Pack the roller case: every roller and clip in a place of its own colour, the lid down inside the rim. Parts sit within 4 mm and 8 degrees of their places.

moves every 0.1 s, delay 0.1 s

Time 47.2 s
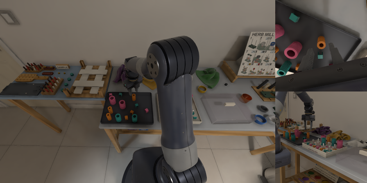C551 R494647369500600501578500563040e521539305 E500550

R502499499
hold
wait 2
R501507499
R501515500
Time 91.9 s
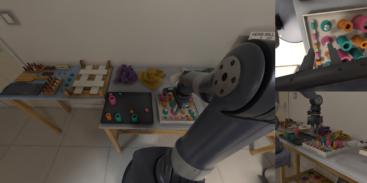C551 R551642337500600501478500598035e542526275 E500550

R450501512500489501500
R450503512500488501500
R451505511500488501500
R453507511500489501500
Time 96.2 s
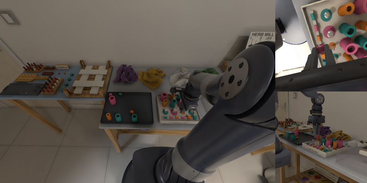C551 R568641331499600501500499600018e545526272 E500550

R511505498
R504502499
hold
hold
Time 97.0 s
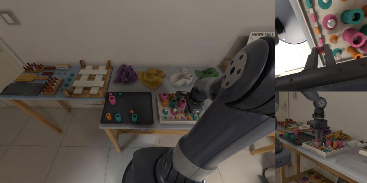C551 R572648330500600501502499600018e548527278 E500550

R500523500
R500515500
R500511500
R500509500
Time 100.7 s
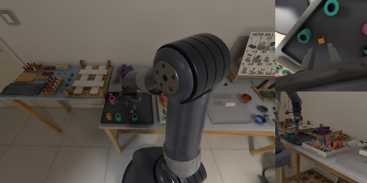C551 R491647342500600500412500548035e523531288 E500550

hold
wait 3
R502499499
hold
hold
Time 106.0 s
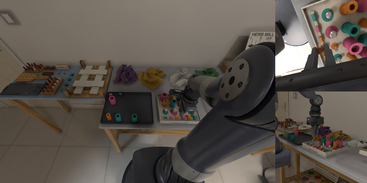C551 R563642330500600501502499600018e543525271 E500550

hold
hold
R500508499
R500517499
R500525500
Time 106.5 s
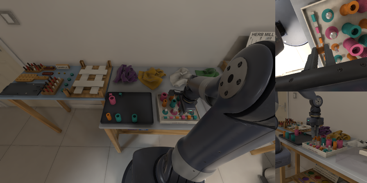C551 R563646330500600501502499600018e544526274 E500550

R500528500
R500523499
R500515500
R500511500
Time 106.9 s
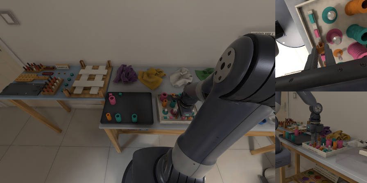C551 R563655330500600501502499600018e547528283 E500550

R500509499
R500506499
hold
hold
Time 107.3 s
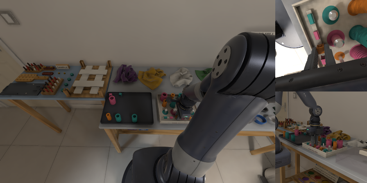C551 R562658330500600501502499600018e548529286 E500550

R500499500499500500510
R500499500499500500509
hold
hold
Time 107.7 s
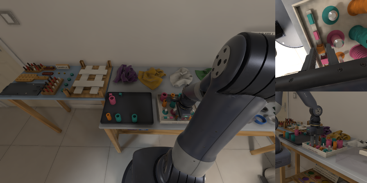C551 R562658330500600500502500600027e548529286 E500550

R501499499
R501492500
R500483500500500500508
R498473500
R495467502500501500500
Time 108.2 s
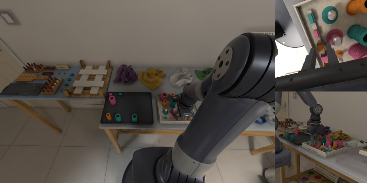C551 R562653330500600500502500600033e546527279 E500550

R482472508500506500500
R467482514500511500500
R457490519500515500500
R455496519500517500500
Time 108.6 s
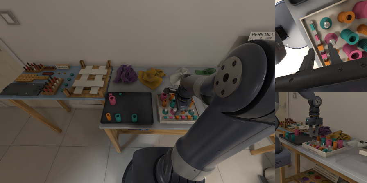C551 R552643335500600500513500599035e541526275 E500550

R455499519500518500500
R454500520500519501500
R453500520500519501500
R454501520500519501500
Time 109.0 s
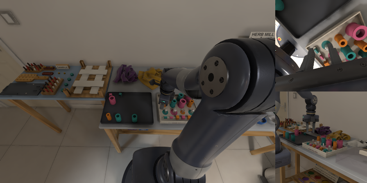C551 R532642343500600500539500592035e537527281 E500550

R455501520501518501500
R454500520501518500500
R454500519500518500500
R453500520500519501500
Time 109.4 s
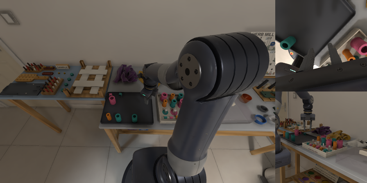C551 R512642352501600500563499578035e529530290 E500550

R455500520500518501500
R454500520500518501500
R454500520501518501500
R454500520501519500500
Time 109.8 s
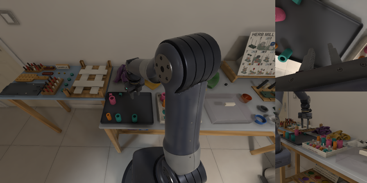C551 R492642360500600500581500558035e520536298 E500550

R454500519500519500500
R454501519500519501500
R455502519501518501500
R456503519501517501500
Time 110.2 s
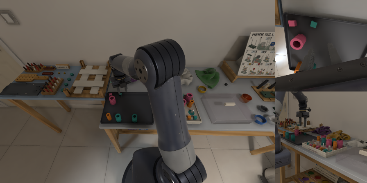C551 R472642369500600500594500533035e509544307 E500550

R458506518500515501500
R463509516500513500500
R474510511500508500500
R485508506
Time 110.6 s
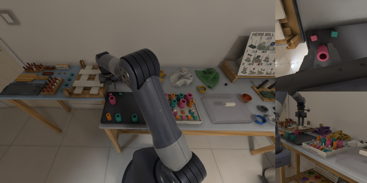C551 R455646376501600500599499513035e499555314 E500550

R494504502
R499501500501500501500
hold
hold
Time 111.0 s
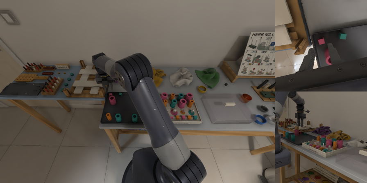C551 R452648378500600500599500512035e498556314 E500550

hold
hold
R502499499
R502498498
hold
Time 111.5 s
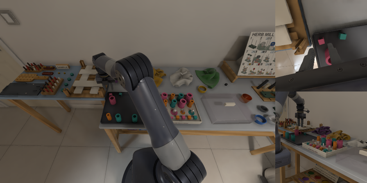C551 R452648377500600500599500512035e498556314 E500550

R501499499
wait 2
R501508499
R501518499
R502528499
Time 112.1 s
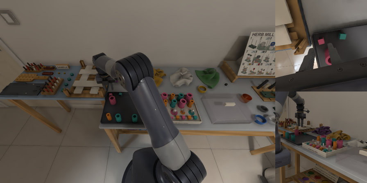C551 R452650377500600500599500512035e498557315 E500550

R502530499
R501524499
R501514499500500500478
R501506499
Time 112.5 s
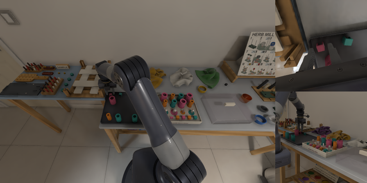C551 R452662377500600500599500512035e496561318 E500550

hold
hold
hold
hold
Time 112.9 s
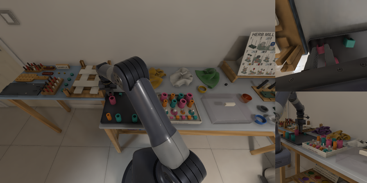C551 R453663377500600500599500512018e496561318 E500550

R500499499500500500494
hold
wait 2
R501489499
R501477499
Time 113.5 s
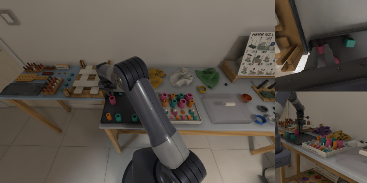C551 R452662377500600500599500512018e496561317 E500550

R502462499
R505453498500498500500
R518457492500492500500
R532467485500487500500
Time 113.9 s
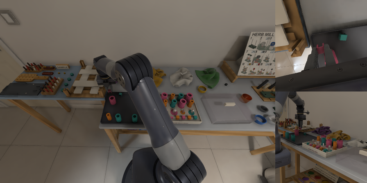C551 R454646377500600501599500514018e501552312 E500550

R541482480500483500500
R546491478500481500500
R547497478499481500500
R547499478499480500500
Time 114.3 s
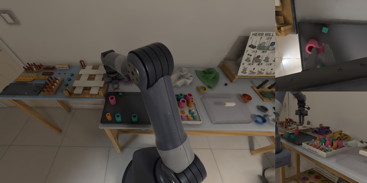C551 R472639368499600501592500539018e513540303 E500550

R547500478500480499500
R548499478500480499500
R547499478500481500500
R548499478500480500500
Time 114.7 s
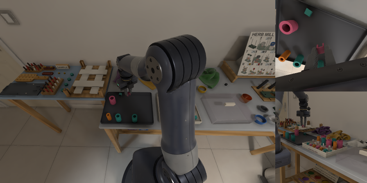C551 R492639359500600500577500564018e524533294 E500550

R547499478500480499500
R547499478500480499500
R547500478500480500500
R548500478500480500500
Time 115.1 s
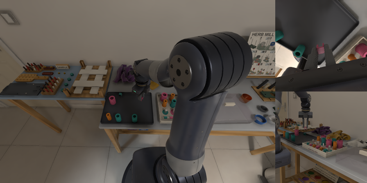C551 R511639350500600501555500584018e533528284 E500550

R547500478500480499500
R547500478500480499500
R547500478499481500500
R547501479500481500500
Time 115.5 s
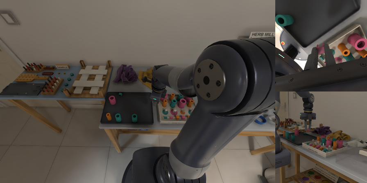C551 R532639341499600501528500596018e539526275 E500550

R545503480500482499500
R542505481500484499500
R531505486500490499500
R520505491
